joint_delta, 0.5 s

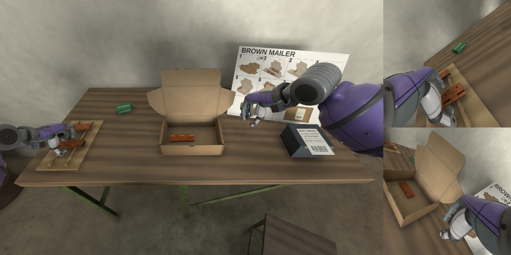R joints 73 55 -45 111 58 -70 19, 532 -199 939, 0 0 -100, 90 43 0, 21, tips 15 29 125, 21 65 126, 4 64 125, -13 65 121. L joints 31 52 5 87 55 -56 -6, 510 476 825, 6 0 -100, -100 0 -6, 30, tips 16 -16 107, 16 -78 108, 6 -44 74, -10 -40 66. Torso joints 426. Base. Head 0 48. Camera 167 0 1306, 67 0 -74, 0 -100 0

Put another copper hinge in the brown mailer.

R500500500500500500500499t500500500 L500490493484496517489486t501492500i501507500m500500499r500500499 B500500500 E500499
